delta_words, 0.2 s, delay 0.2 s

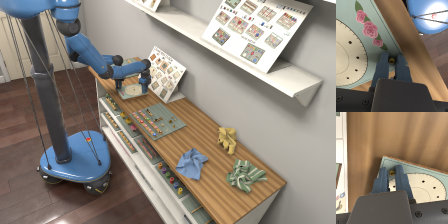R -79 1016 1540, 1 100 0, -53 0 -85, 15. L -278 1016 1562, 0 100 0, -99 0 16, 15. Base. Camera 1862, 6 61 79, 100 -10 0

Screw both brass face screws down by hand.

R down 1 ccw 48 L left 1 ccw 48 B500500500
